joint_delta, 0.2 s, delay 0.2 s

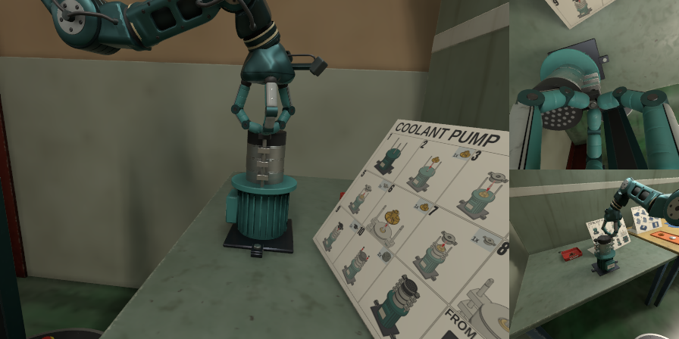R joints 11 30 79 29 -82 133, 591 -43 227, 1 0 -100, -78 -63 0, 12, tips 0 -16 137, 12 7 136, -11 6 136. Torso joints 806. Base. Camera 580 -582 287, -1 97 -23, 100 2 5

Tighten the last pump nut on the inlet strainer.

R500500498500501499508t500497500i504502500m496502500 B500500500
